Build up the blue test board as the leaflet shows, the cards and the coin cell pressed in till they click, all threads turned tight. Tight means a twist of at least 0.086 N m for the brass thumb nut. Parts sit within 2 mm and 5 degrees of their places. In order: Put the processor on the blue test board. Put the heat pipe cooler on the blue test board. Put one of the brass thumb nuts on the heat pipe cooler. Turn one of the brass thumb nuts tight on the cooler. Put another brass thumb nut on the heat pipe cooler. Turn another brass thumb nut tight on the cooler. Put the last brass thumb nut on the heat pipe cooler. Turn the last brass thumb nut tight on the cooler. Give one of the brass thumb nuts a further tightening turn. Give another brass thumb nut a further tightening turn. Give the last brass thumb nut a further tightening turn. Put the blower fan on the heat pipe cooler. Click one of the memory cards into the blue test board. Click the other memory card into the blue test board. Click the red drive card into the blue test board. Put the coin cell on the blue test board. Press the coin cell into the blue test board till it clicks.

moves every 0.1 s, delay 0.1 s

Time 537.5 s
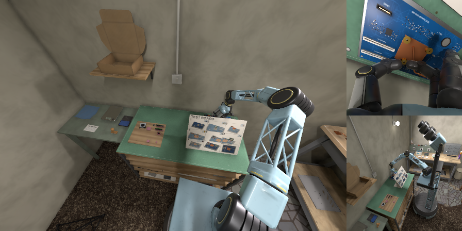C548 R621718436496600499403496476008t500483658i530608670m500514661r470595676e625586340 E515548

hold
Rt500498500m500502500
Rt500498500m500502500
Rt500494500i500501499m500505500r500502499
Rt500496500i500508494r500515492
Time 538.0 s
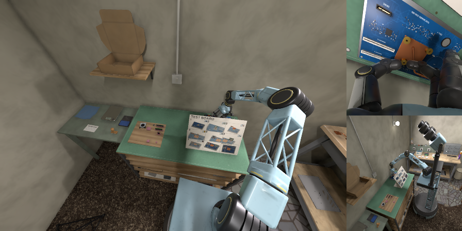C548 R621718436496600499403496476011t500481658i530608670m500516661r470595676e625586340 E515548

Rt500498500i500507495r500517491
Ri500514489r500516490
R500498500r500515489
R500497500i500509493r500513490
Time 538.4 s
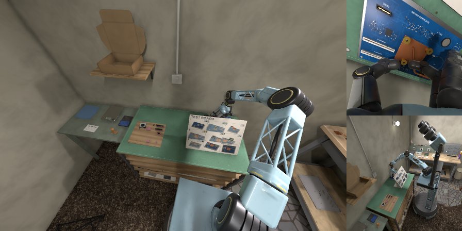C548 R621718436496600499403496476019t500478658i530614666m500520661r470611667e625586340 E515548

R500494500i500508493
R500492499i500505496
R500488500i500503497
R500485500r500501499
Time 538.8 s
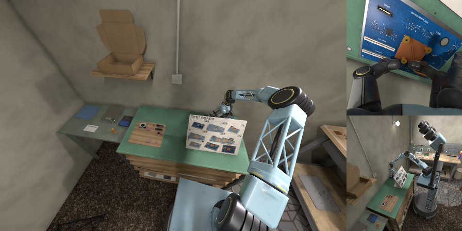C548 R621716435496600499403496476019t500478658i530624658m500520661r470623658e625585339 E515548

R500483500i500502498
R500485499
R500490500i500504496
hold
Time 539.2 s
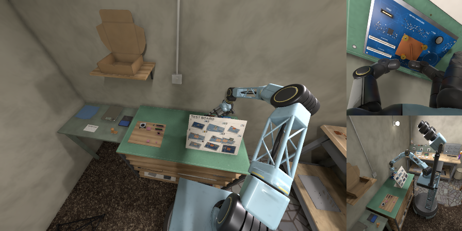C548 R620710435496600499403496476019t500478658i530622659m500520661r470624657e625581338 E515548

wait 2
Ri500503497
Ri500504496
Rt500492508m500508507
Rt500471520m500530518
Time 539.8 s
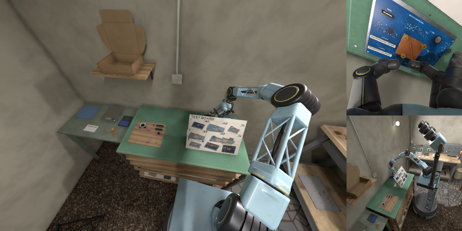C548 R620709436496600499403496476019t500478658i530622660m500520661r470624657e625580337 E515548

Rt500448520m500548519
Rt500443510i500503497m500554509
hold
Rt500478496m500523496
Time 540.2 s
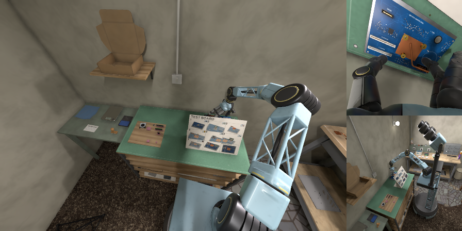C548 R620709436496600499403496476112t500432681i530621660m500568682r470624657e625580337 E515548

Rt500489497m500511498
Rt500494498i500503497
Rt500498499i500504496m500498500
R494498499t500504499m500493500
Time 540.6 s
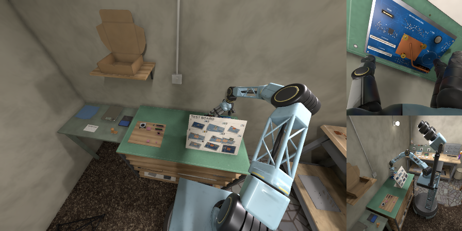C548 R620709436496600499403496476153t500409677i530620661m500591678r470624657e625580337 E515548

R486497498t500507499m500490500
R476497497500501500500t500509499m500490499
R468498496t500509499m500490499
R457498496499501500500t500509500m500490500
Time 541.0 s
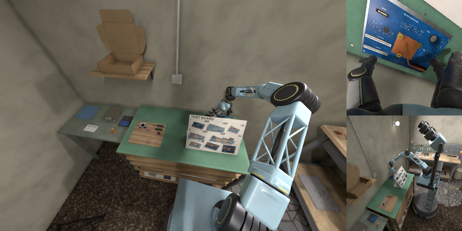C548 R616708435496600499403496477140t500416676i530620661m500579678r470624657e623578338 E515548

R448497495499502500500t500508500m500490500e479488507
R441497496500502499500t500507500m500490500e475487508
R441498496t500507500m500489500
R441499497500501500500t500507499m500489500
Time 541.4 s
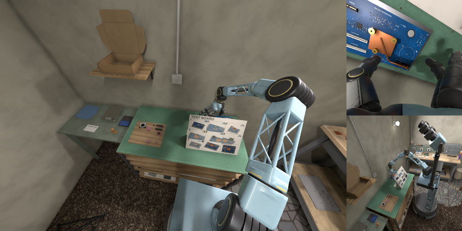C548 R596707433496600499402496479117t500426676i530620661m500566678r470624657e615573340 E515548

R441499498500502500500t500508499m500489500
R441499499500502500500t500508500m500489500
R441499500500502500500t500509500m500489500
R441499501t500509500m500489500
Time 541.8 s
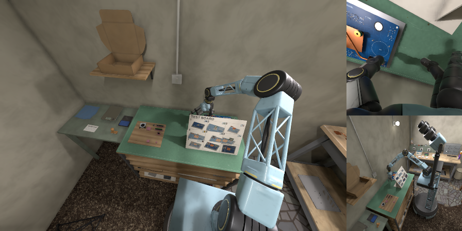C548 R572707433497600500402497482095t500435676i530620661m500553678r470624657e602570345 E515548

R441499501500502500500t500510500m500495500
R441499502t500509500m500495500
R441500502500502500500t500509500
R442501502500502500500t500509500
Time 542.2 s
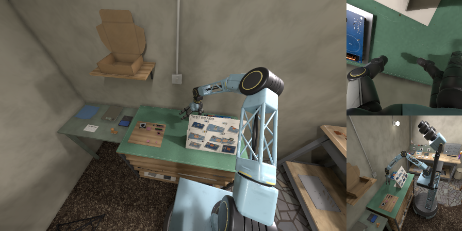C548 R548707434497600500401497484076t500445676i530620661m500544678r470624657e588569349 E515548

R442500503500502500500t500501500e467507511
R441500503500502500500t500507499i500503497m500487498r500497502
R441500503500502500500t500501500i500505496m500499500r500501500
R441501502500502500500t500505500
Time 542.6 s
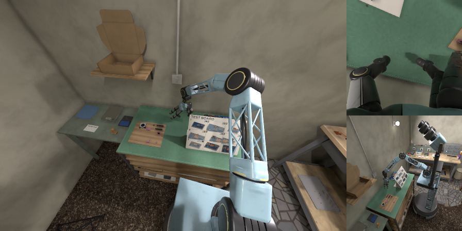C548 R525707435498600500401498487064t500451676i530620661m500539678r470623658e574572354 E515548

R441501503i500504497
R442501503500502500500i500504496
R442501502500502500500t500502500i500502498
R441501500501502500500m500501500
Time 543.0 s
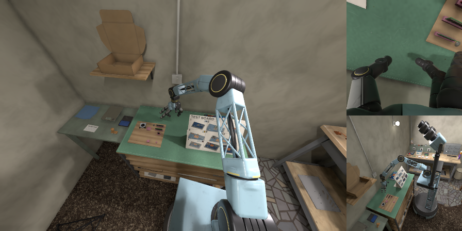C548 R501708437498600499401498490062t500456676i530623658m500540678r470625656e558576357 E515548

R441501500501502500500
R442502499500502500500
R442503498500502500500e461520502
R442503496501502499500e460520500
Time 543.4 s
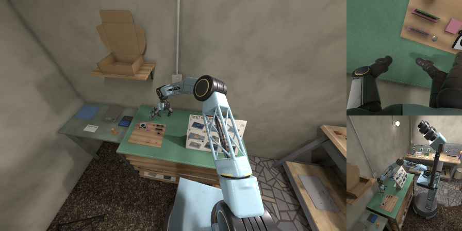C548 R478708437498600499400498493061t500456676i530625657m500541678r470625656e541582359 E515548

R441503494501502499500
R441504492501503500500
R443505489500503500500
R445506484500503500500
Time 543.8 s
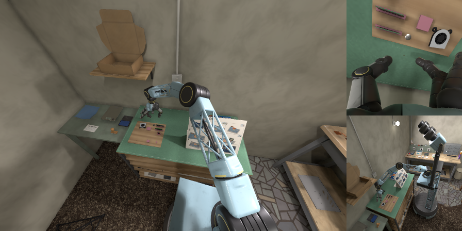C548 R454709435499600500400499496061t500456676i530625657m500541678r470625656e524590358 E515548

R448507480501503500500
R458510478501503500500
R471509479501502500500
R483509482500502500500
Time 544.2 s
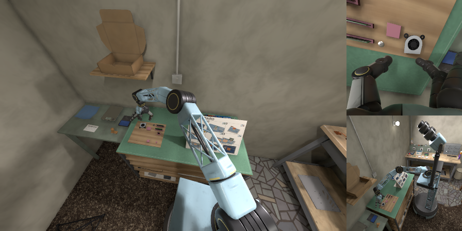C548 R433712428500600500400500501061t500456676i530625657m500541678r470625656e510597355 E515548

R490509486
R495510490
R498509494
R500505498
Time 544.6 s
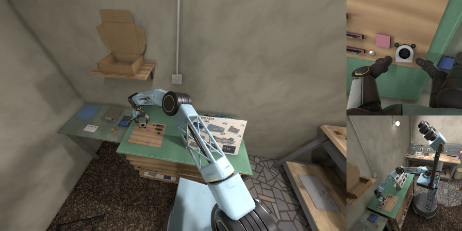C548 R428716422500600500400500503061t500456676i530625657m500541678r470625656e505597353 E515548

hold
hold
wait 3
R501502500500501500500
R501506501
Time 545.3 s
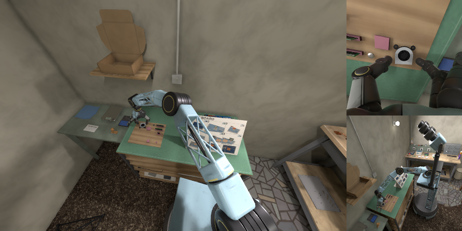C548 R428718422500600500400500503061t500456676i530625657m500541678r470625656e505598354 E515548

R501510501500501500500
R500512501
R500510500
R500508500
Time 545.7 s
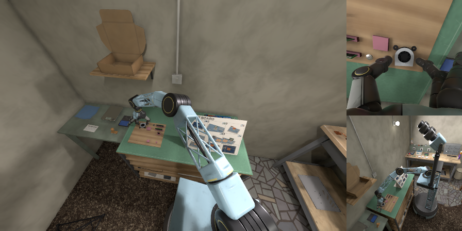C548 R428721422500600500400500504061t500456676i530625657m500541678r470625656e505600354 E515548

R501505500
R501504500
hold
Rt500502500m500498500
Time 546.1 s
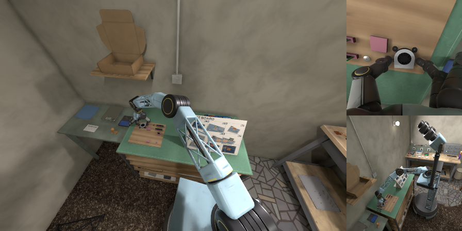C548 R428724422500600500400500504061t500457676i530625657m500541678r470625656e504602354 E515548

Rt500505500m500495500
Rt500509500m500491500
Rt500501500m500499500
Rt500504499i500496503m500495499r500496504
Rt500504499i500493506m500495499r500493506
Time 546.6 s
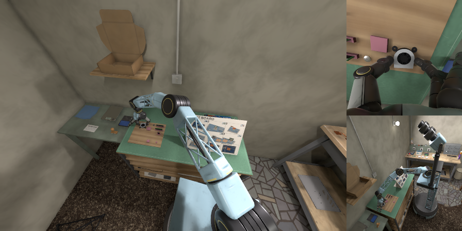C548 R428724423500600500400500504054t500460676i530625657m500537678r470625657e504602354 E515548

Ri500493506m500494499r500493506
R500501499i500492506r500493506
Ri500492506r500492506
R500500499i500492505r500494504
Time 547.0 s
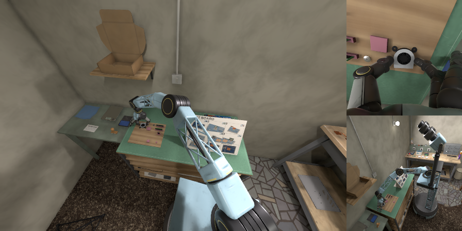C548 R428724423500600500400500504052t500461676i530617664m500536678r470618663e504602354 E515548

R500498499i500493505r500497502
R500496500i500494504r500497502
R500494500r500495503
R500491500
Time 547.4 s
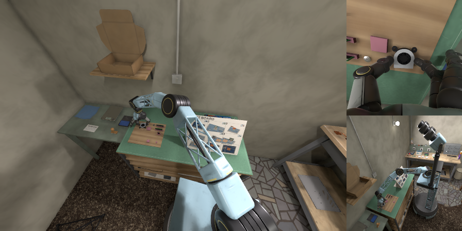C548 R428723422500600500400500504052t500461676i530608670m500536678r470612667e505601354 E515548

R500489500
R500487500r500498501
R501488500
hold
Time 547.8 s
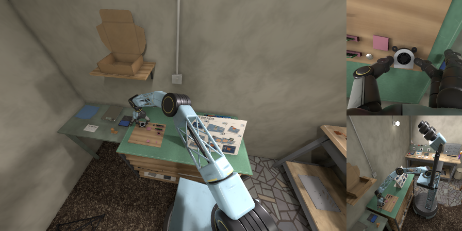C548 R428719422500600500400500504052t500461676i530606671m500536678r470607670e505599354 E515548

R501497500
hold
hold
hold
R501495502
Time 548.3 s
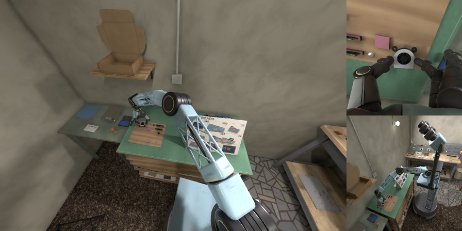C548 R428718422500600500400500504052t500461676i530606671m500536678r470606671e505598353 E515548

R503490506
R509487513500501500500
R516488518
R528490522500501500500
